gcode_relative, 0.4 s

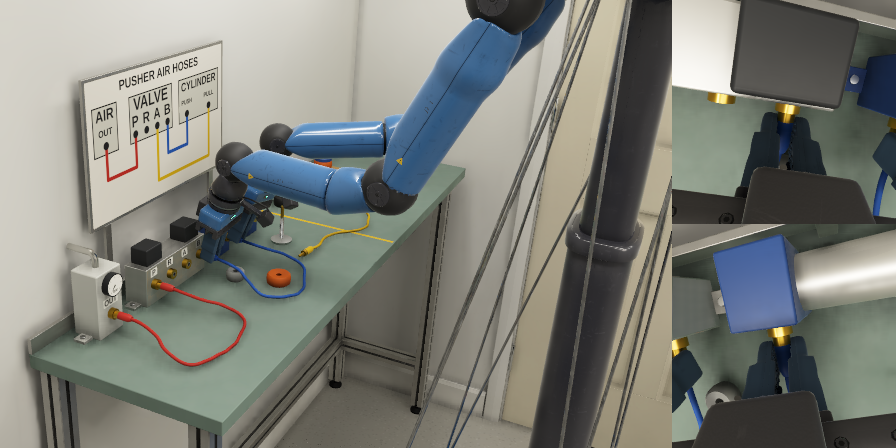R 603 51 51, 30 19 -93, 0 -98 -20, 12. L 604 153 52, 30 -8 -95, 0 -100 8, 12. Base. Camera -185 1404 775, 35 -84 -40, -91 -41 6

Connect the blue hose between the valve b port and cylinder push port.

T1 G91 G1 X-1.7 Y-0.3 Z0.5 A-0.3 B0.0 C-0.2 S0.4
T2 G91 G1 X-2.4 Y0.0 Z0.5 A0.0 B0.0 C0.0 S0.4
M100 (base) 0.3 0.1 0.0
